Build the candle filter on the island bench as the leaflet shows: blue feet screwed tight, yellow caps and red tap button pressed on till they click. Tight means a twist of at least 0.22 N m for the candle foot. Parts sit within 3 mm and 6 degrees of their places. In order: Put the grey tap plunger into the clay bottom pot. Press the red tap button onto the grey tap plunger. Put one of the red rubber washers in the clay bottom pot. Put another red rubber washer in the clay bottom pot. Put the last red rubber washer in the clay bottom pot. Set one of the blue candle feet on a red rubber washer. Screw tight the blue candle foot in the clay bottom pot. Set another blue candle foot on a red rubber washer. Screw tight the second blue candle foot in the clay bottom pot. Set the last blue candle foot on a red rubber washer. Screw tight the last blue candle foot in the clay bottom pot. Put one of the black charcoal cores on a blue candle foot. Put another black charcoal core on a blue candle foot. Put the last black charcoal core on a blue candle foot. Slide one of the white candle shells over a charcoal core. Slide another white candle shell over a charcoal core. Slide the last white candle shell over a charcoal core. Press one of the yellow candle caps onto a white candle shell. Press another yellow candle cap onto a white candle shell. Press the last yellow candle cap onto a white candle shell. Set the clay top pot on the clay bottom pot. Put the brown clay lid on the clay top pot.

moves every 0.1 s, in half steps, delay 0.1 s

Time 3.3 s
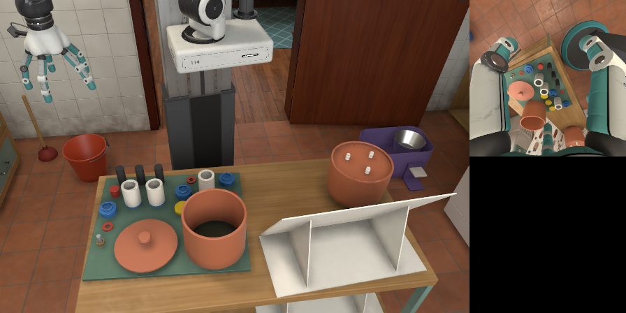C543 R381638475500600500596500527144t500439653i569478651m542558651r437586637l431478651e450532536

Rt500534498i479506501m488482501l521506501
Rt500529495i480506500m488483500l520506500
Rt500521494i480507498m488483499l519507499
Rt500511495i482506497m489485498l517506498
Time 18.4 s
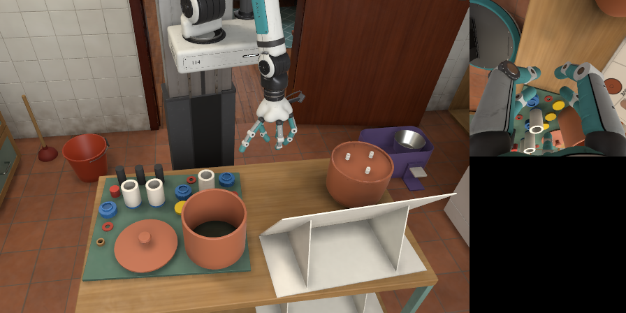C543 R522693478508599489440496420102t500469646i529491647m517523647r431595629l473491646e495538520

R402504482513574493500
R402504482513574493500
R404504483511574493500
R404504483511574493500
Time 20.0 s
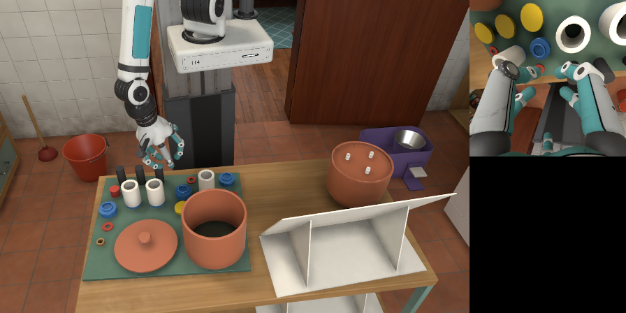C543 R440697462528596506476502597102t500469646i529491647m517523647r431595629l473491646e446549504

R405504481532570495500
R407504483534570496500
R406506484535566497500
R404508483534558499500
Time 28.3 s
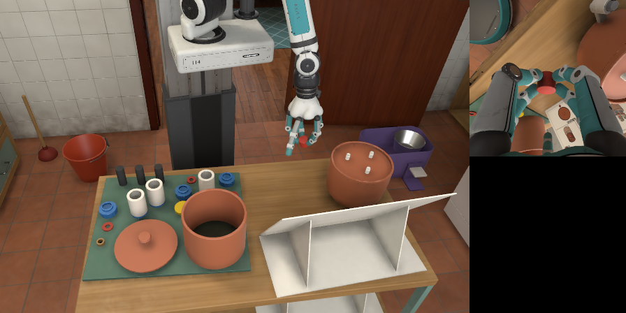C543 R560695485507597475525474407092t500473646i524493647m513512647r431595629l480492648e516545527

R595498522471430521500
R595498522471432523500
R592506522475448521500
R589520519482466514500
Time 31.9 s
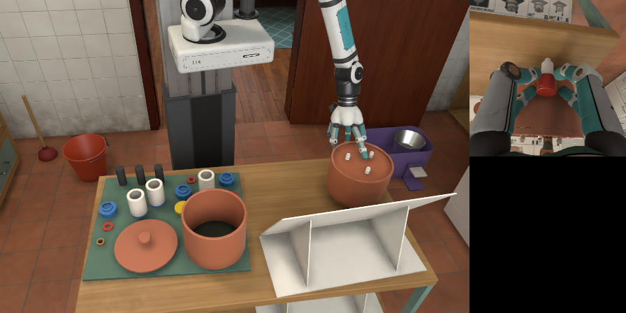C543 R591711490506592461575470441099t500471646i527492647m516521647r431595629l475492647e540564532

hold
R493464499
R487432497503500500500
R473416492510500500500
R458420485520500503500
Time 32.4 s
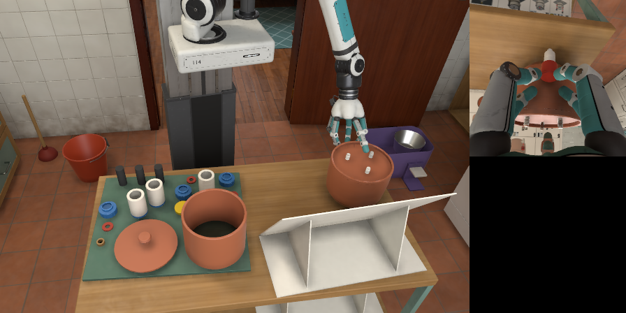C543 R588700489506593463575471440099t500471646i527492647m516521647r431595629l475492647e533556532

R455434483526500505500
R460454483531500506500
R464466484533500506500
R467466484533502506500
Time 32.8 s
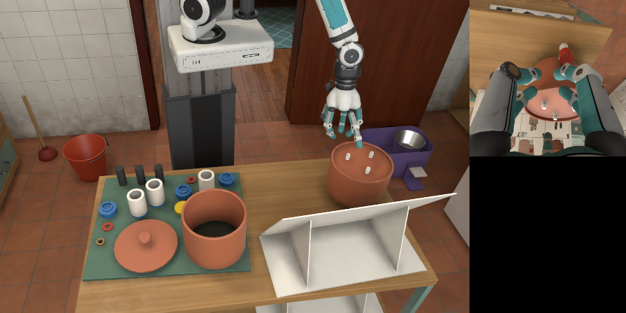C543 R579688486502599487576490435099t500471646i527492647m516521647r431595629l475492647e522548528

R466474486529500505500
R463500489520500503500
R467516490512500501500
R481512495
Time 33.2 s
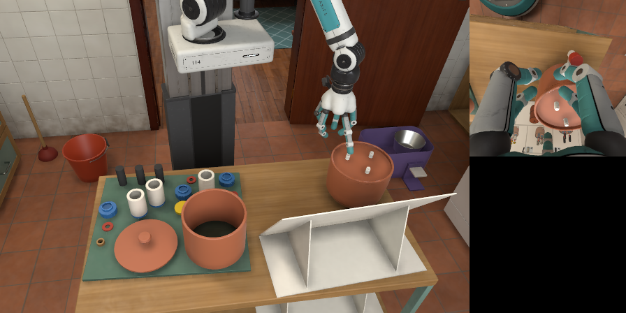C543 R572689484500600500576500435099t500471646i527492647m516521647r431595629l475492647e519548523

hold
hold
hold
Rt500494502i509497503m503505502r501498502l491497503
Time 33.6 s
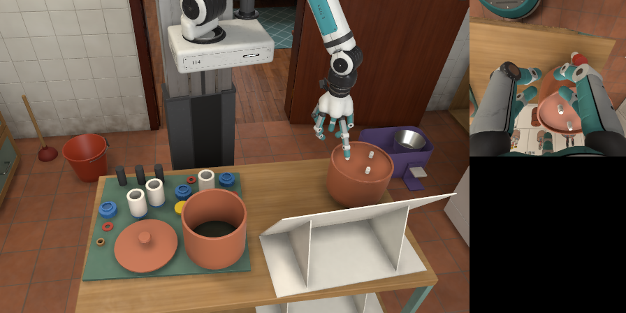C543 R572689484500600500576500435099t500471646i527492647m516522647r431595629l475492647e518548523

Rt500476506i530490506m514520506r506491508l467489506
Rt500458505i565478495m527537504r512484514l442481500
Rt500450498i570477484m530542498r514481514l427476483
Rt500464495i554482479m525534494r511485510l443481477
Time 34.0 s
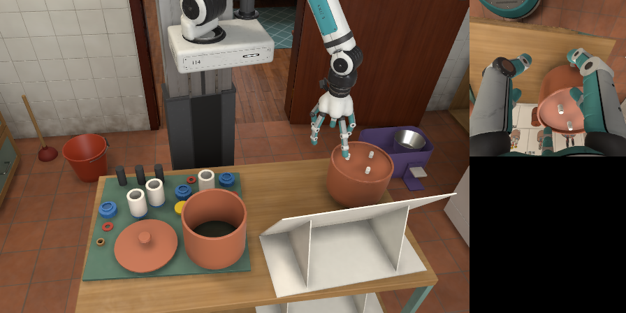C543 R572689484500600500576500435141t500431652i582473648m539553652r441582641l422475650e519548523

Rt500478494
Ri512496491l486495489
Rt500496499i506498495l494498495
Rt500499500
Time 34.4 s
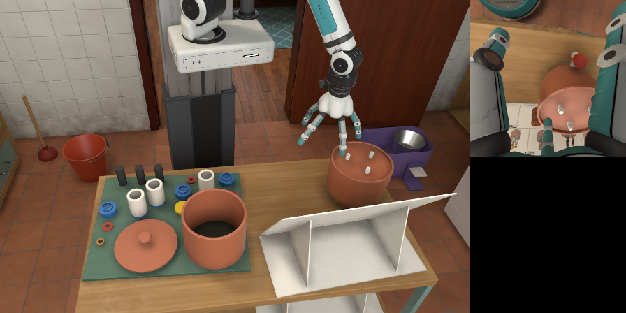C543 R572689484500600500576500435158t500409646i611464631m553573647r447573646l387463629e519548523

Rt500504501m499499500r501498501
R481496495t500508500m497496500r503495500
R461492487t500511500m495494500r505493500
R445492482500498500500t500510500m494492500r506492500
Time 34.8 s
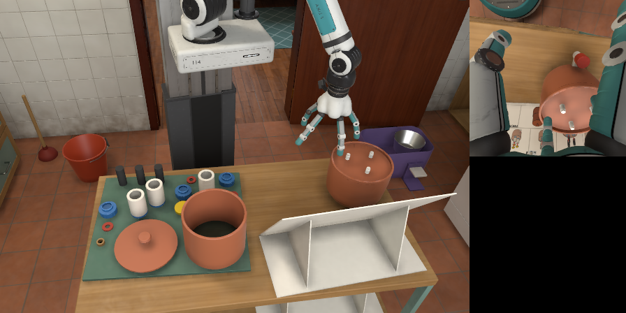C543 R568688482500600500576500435152t500417647i613463629m550569647r450568647l387463629e516547522

R436494480t500509500m494492500r506492500
R429498477500496500500t500506500m494492500r506492500
R426502475t500505500m494492500r506491500
R424504473500498500500t500505500m494491500r507491500
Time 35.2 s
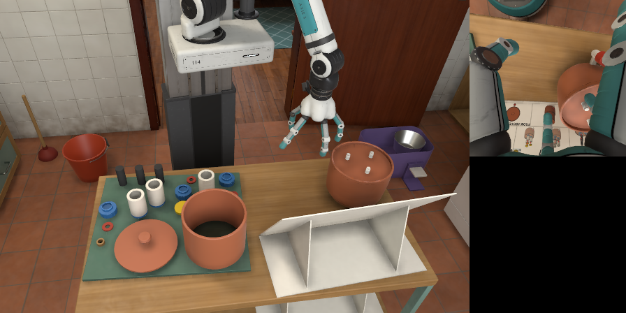C543 R552688476500600500577500436126t500428647i613463629m541557647r459557647l387463629e510544520

R423504475499498502500t500506500m494491500r507491500
R423504475499496502500t500507500m494491500r507491500
R425504476t500507500m494491500r507491500
R424504473500498500500t500507500m494491500r507490500
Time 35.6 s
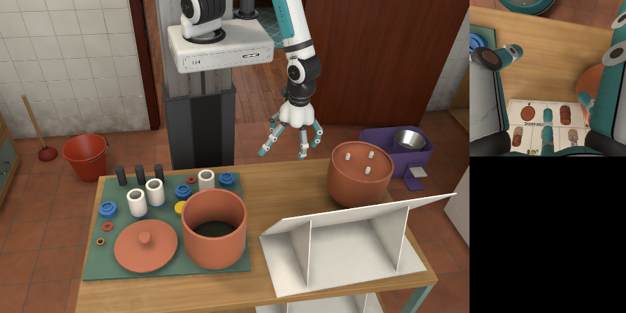C543 R538689471500600500578500438106t500435647i613463629m535548647r466547647l387463629e503543517

R424504473t500508500m493491500r507490500
R423504475499498502500t500508500m493491500r507490499
R423504475499496502500t500508499m493491496r507490494
R424504473t500509499m493490492r507491490
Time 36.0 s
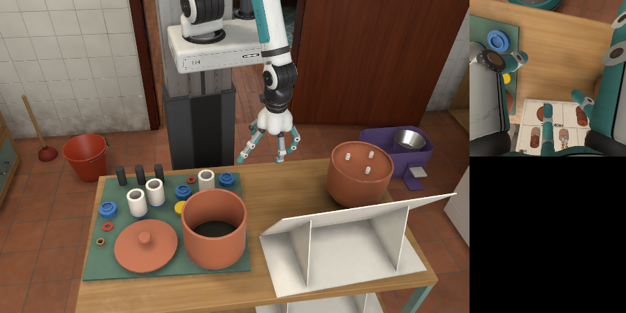C543 R520691465500600500580500440077t500446647i613463629m526535645r476533643l387463629e496542513

R423504475500498500500t500510500m493491489r506491488
R425506476t500511498m494492489r506492491
R425506476499498502500t500511494m494492493r506492495
R424506473499496502500t500511490m497496496r502496498
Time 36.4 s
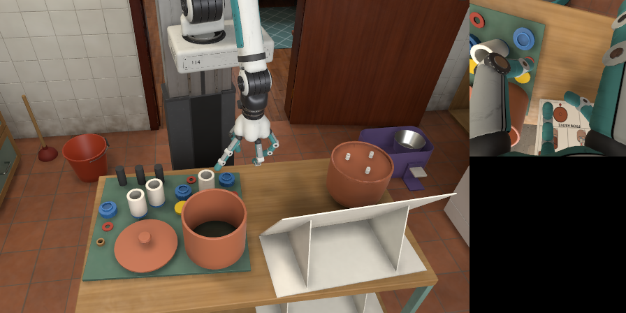C543 R504692459500600500581500441050t500460642i613463629m518525633r483523633l387463629e489542510

R424506473t500510489m498497499r502497500
R424506473500498500500t500510492m498497500r501498500
R425508476499498502500t500508497m499499500r501499500
R423508475499498502500i498501502m495494496r505494496l502501501
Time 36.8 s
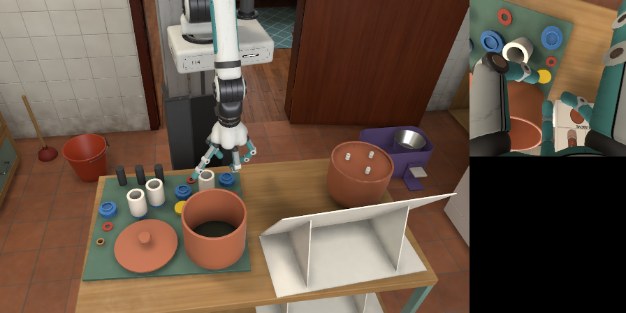C543 R490694454500600500582500443040t500471633i613463629m516522633r484522633l387463629e481544505

R424506473499498502500t500496501i500501500m499499500r501500500l500500499
R426508475500498500500t500498499i500500499l499500499
R426508475500496500500t500502499i501500499r498502502
R426508475t500505499
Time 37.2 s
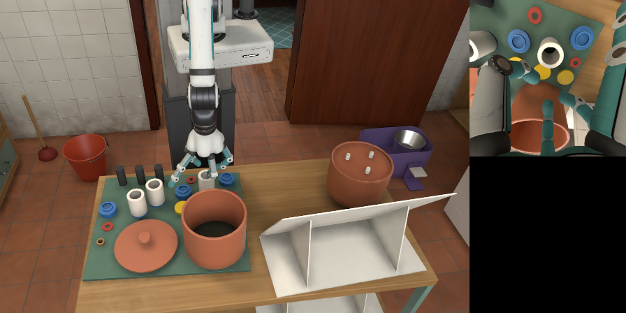C543 R472696447501600500583500445037t500472633i613464629m515521633r485521633l387463629e473546501

R425508476499498502500
R425508476499498502500
R426510475499498502500
R426510475499498502500
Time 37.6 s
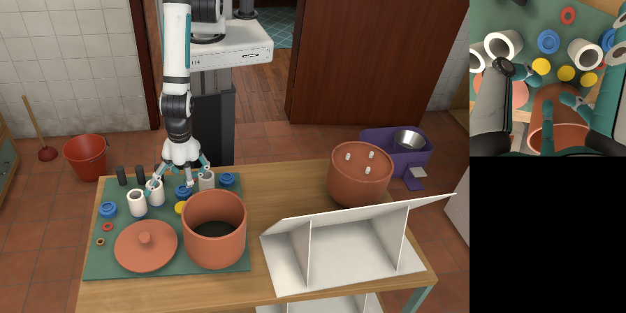C543 R456699441500600500584500446036t500474633i613464629m515521633r485521633l387463629e465550497

R426510475500496500500
R426510475
R427510476499498502500
R427510476499498502500
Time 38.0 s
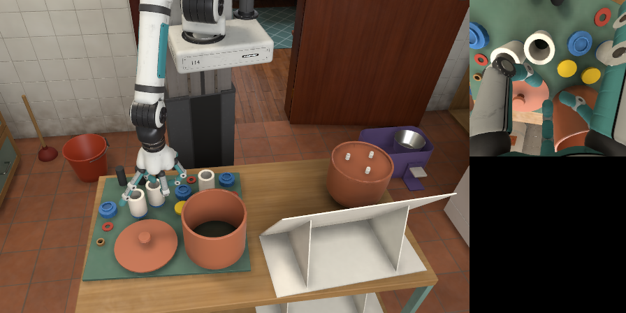C543 R442701436500600500585500448035t500474633i613464629m515521633r485521633l387463629e457555494

R427510476499498502500
R426510475499498502500
R426510475500496500500
R427512476
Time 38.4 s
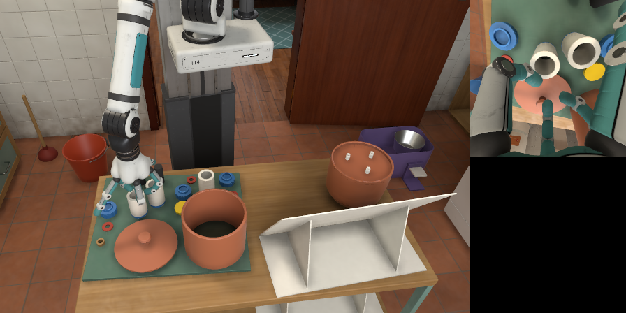C543 R424704430501600500587499450035t500474633i613464629m515521633r485521633l387463629e448561491

R430514475499498502500
R436520478
R444530481
R453540486
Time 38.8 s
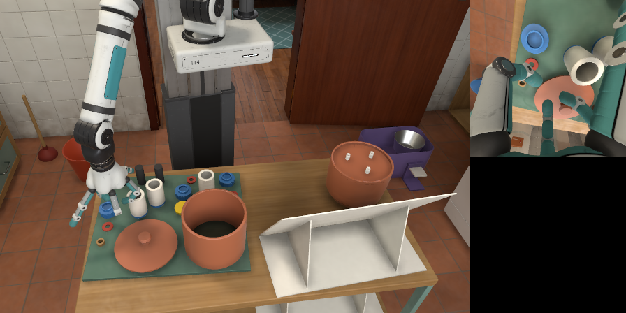C543 R411709425500600500587500450035t500474633i613464629m515521633r485521633l387463629e441570487

R463546489
R475548493
R487546497
R497530500
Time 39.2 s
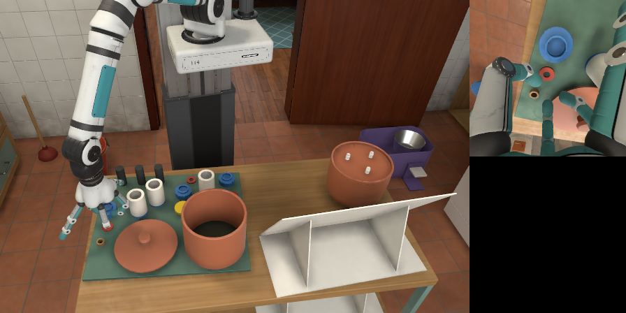C543 R406720423500600500587500450035t500474633i613464629m515521633r485521633l387463629e436580484

hold
R502500501
hold
hold
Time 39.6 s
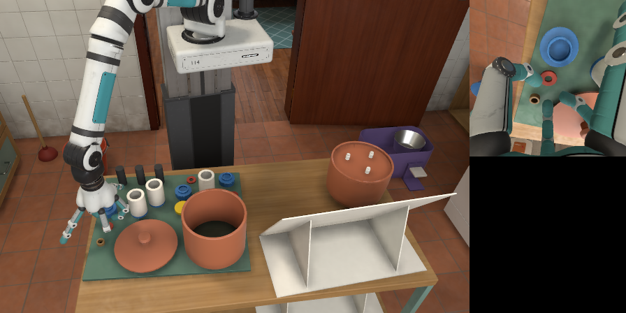C543 R406721423500600500587500450035t500474633i613464629m515521633r485521633l387463629e436581483

R502516504
R502538504
R502546504500498500500
R502536501
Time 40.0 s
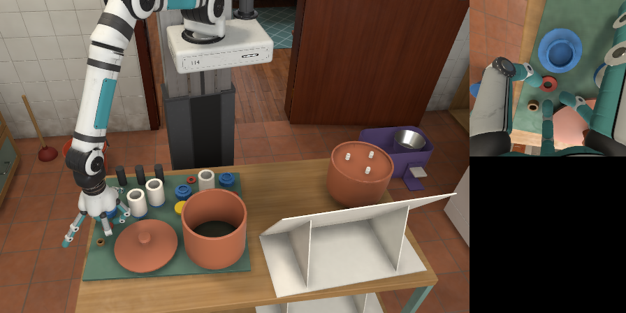C543 R406727423500600500587500451036t500474633i613464629m515521633r485521633l387463629e435586482

R502518501500500500500
hold
R502504504
hold
Rm500500501r500500501
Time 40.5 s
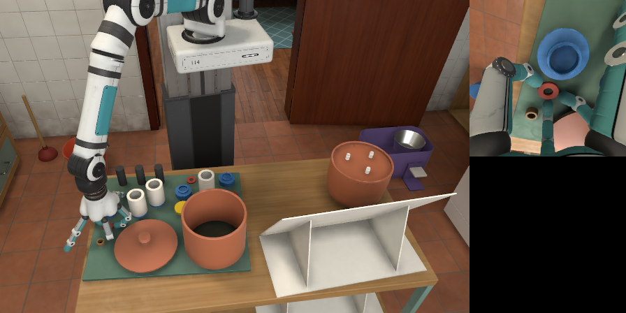C543 R406729423500600500587500451035t500475632i613464629m515521632r485520632l387463629e435588481

Rt500504500m498497500r502497500
Rr502496500
Rt500504500m497496500r503496500
Rt500503501r502497501
Rt500499501m500501501r500501501
Rt500500499i499500501m499499499r500499499l502501502
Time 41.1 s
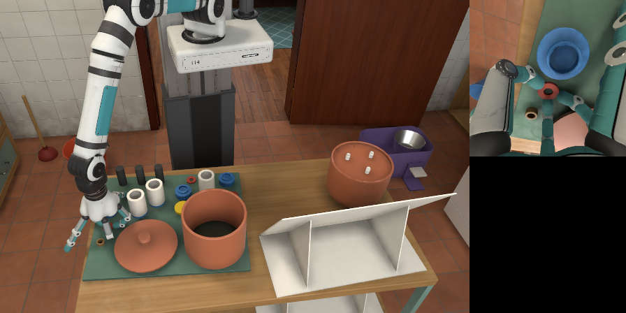C543 R406729423500600500587500451027t500479632i613464629m513518632r488517632l387463629e435588481

Rt500502498i494501505m499498498r501498498l506502505
Rt500502499i494502505
R501496506i494502505l506502505
R501490506i494502505m499498500l506502505
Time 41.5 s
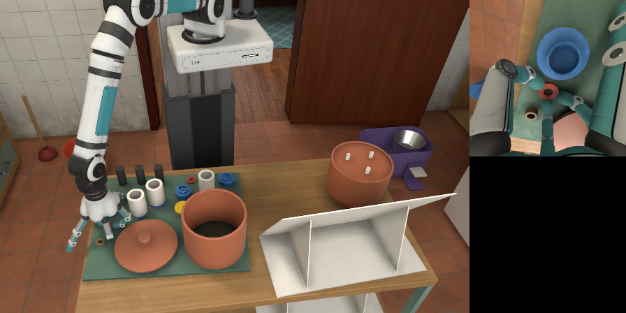C543 R406729423500600500587500451027t500479631i608465633m513518631r487517631l393465634e435588481

R500478503i494502505l506502505
R502466501t500502499i494502505l506502504
R502452501t500503499i494502504m498498499r502498500l506502504
R500446503i494502504r502498499l507502504
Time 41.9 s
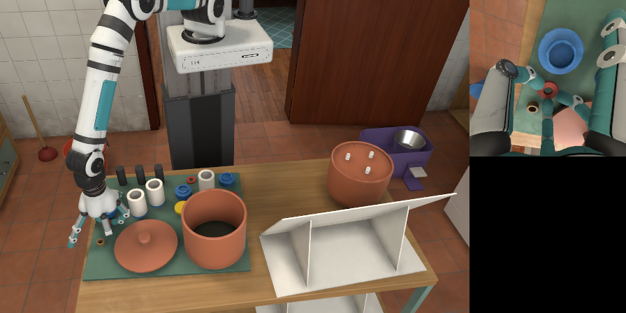C543 R406722423500600500587500451026t500479632i600468639m513517632r488517632l401468640e436583483

R500460503t500503498i495502503l507502504
Ri494502503m497497498r502497498l507502504
Rt500503498i495502503l506502503
R502498501i495502503
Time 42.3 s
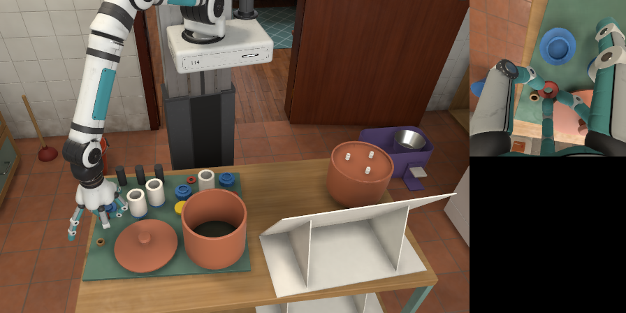C543 R406718423500600500587500451026t500479632i594470643m513517632r488516632l409470644e436579484

Ri495502503l503501501
hold
hold
R505498504
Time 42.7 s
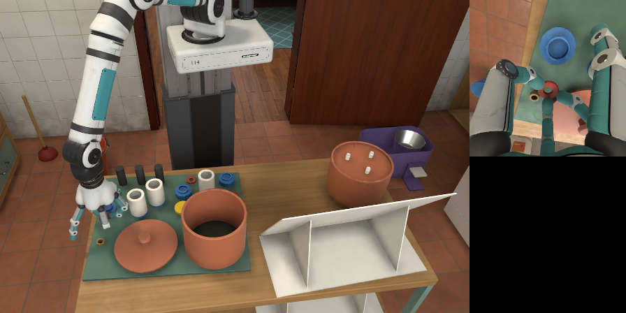C543 R406718423500600500587500451026t500479632i590471645m513517632r488516632l411471645e436579484

hold
hold
hold
R505462504
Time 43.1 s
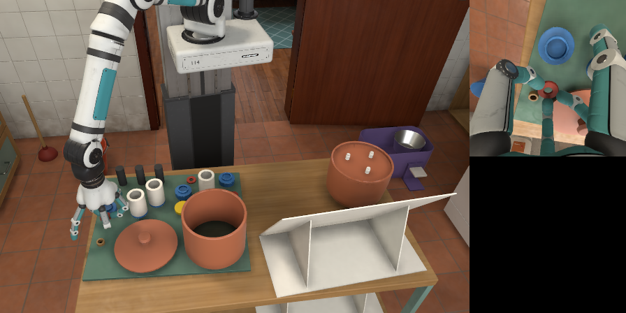C543 R407718424500600500587500451026t500479632i590471645m513517632r488516632l411471645e437579484

R515428504
R536410506
R560416511500498500500
R583434514500490500500
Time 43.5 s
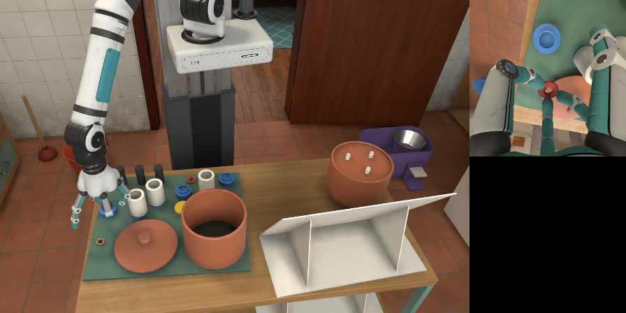C543 R416700425500600499588500452026t500479632i590471645m513517632r488516632l411471645e443566490

R599454517500480500500
R606468517503472500500
R609472517503466500500
R609476517500464500500
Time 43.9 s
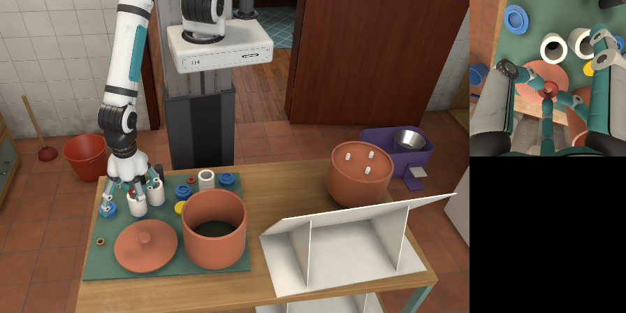C543 R439693428499600500596501472026t500479632i590471645m513517632r488516632l411471645e455556494

R608476519500464500500
R608474519501464498500
R609474517501464498500
R609478517501466498500
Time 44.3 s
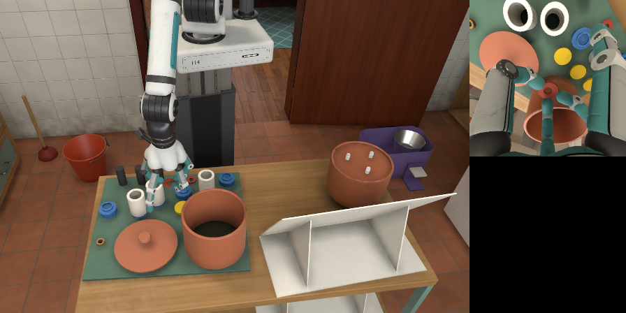C543 R463688431499600500600501499026t500479632i590471645m513517632r488516632l411471645e467549498

R609480517501466498500
R608480519501464498500
R608482519501464498500
R608484519501466498500
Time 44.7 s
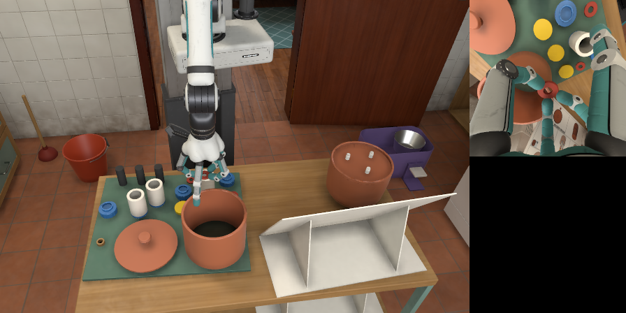C543 R483685435499600501598501522026t500479632i590471645m513517632r488516632l411471645e478546502

R609486517501466498500
R609486517501464498500
R609488517500464497500
R607490516500466497500
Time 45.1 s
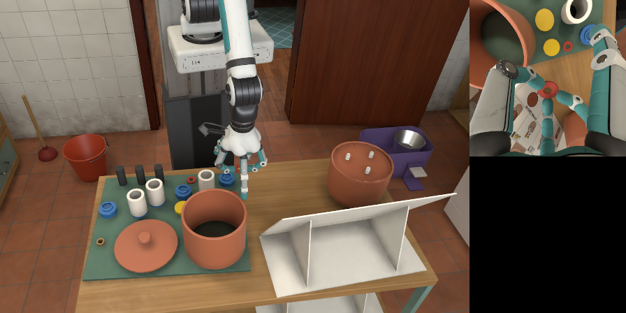C543 R510682438499600501587501549026t500479632i590471645m513517632r488516632l411471645e488546505

R606492517501466498500
R608494519501464498500
R609496517501464498500
R609498517501466498500
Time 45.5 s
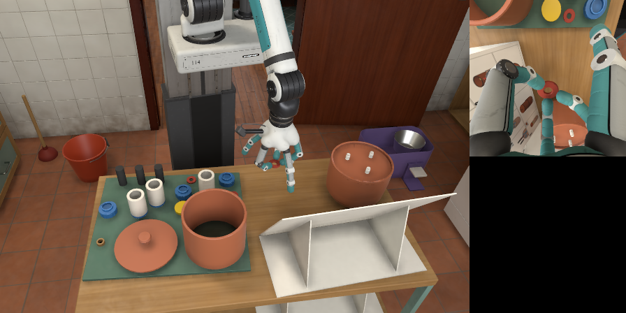C543 R534681442498600501571500570026t500479632i590471645m513517632r488516632l411471645e498548506

R606500517501466498500
R606500517500464497500
R608502519501464498500
R609502517501466498500
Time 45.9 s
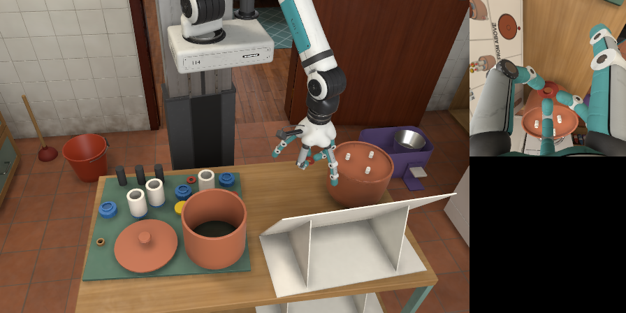C543 R558682445498600502550500587026t500479632i590471645m513517632r488516632l411471645e510553506

R607502516501466498500
R606502517500464497500
R608502519500466497500
R606506517501470498500
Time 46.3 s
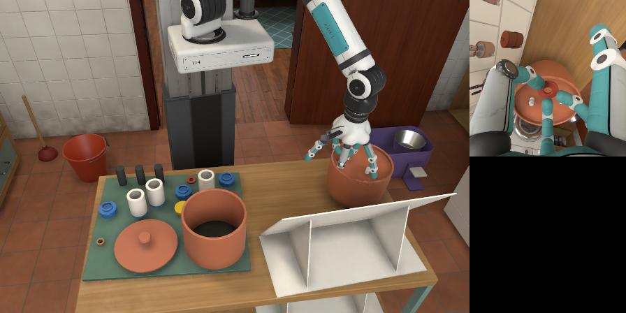C543 R582683449498600502526499596026t500479632i590471645m513517632r488516632l411471645e521561507

R599514517500476500500
R570534512
R537550508500496497500
R510536503
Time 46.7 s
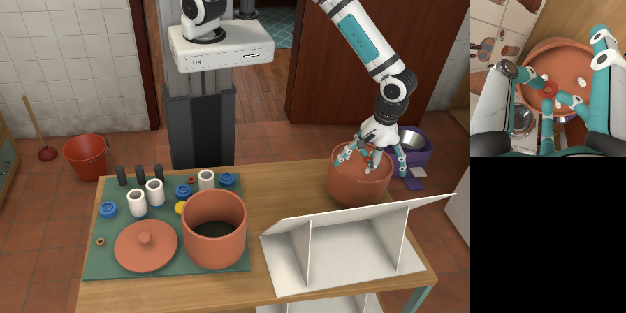C543 R595690450497600502518499598026t500479632i590471645m513517632r488516632l411471645e531572506

R500512503
hold
hold
hold
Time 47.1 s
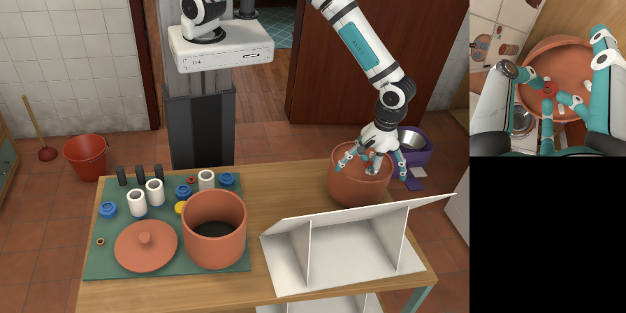C543 R596692451498600501518499598026t500479632i590471645m513517632r488516632l411471645e531573506

hold
R494498501
R493498499
hold
hold
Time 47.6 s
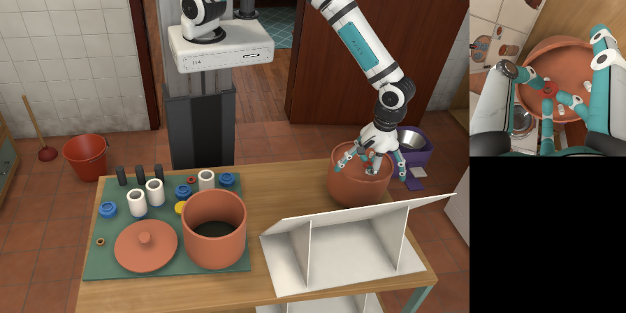C543 R595692450498600501518499598026t500479632i590471645m513517632r488516632l411471645e531573505

hold
R499504502496500499500
R500512503491500498500
R500516503491500498500
R498516503491500498500
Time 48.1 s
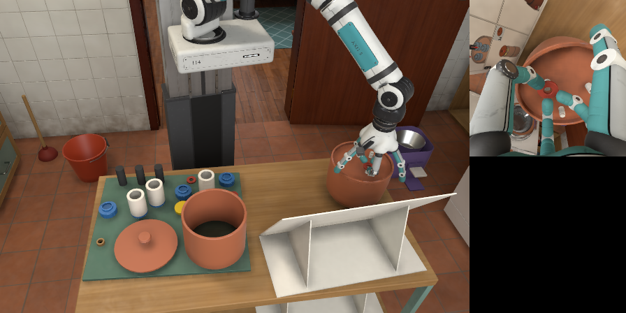C543 R595694450499600498518502598026t500479632i590471645m513517632r488516632l411471645e532573506

R496518502491500498500
R498516503491500498500
R498508503
R496500502497500500500
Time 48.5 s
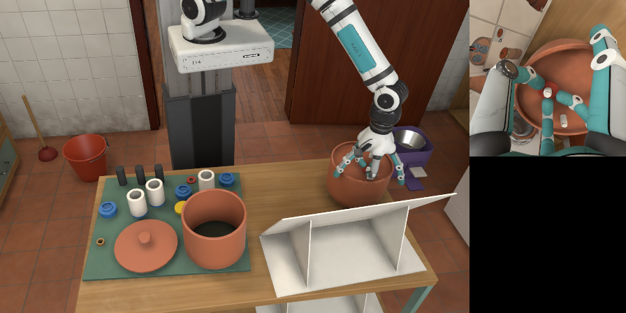C543 R595698450500600492518508598025t500479632i590471645m512517632r488516632l411471645e532573507

R497498500
hold
Rt500503499r502498499
Rt500501500m499499500r501499500
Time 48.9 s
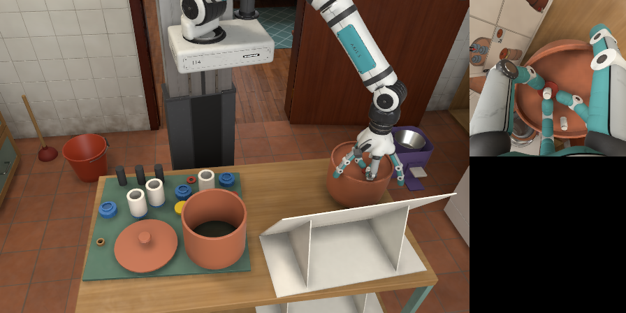C543 R595698450500600491518509598026t500479632i590471645m512517632r488516632l411471645e533573507

Rt500499500m500501500r500501500
Rm501501500r499501500
Rt500498500
Rt500496500i510497495m503503500r497504500l490497495
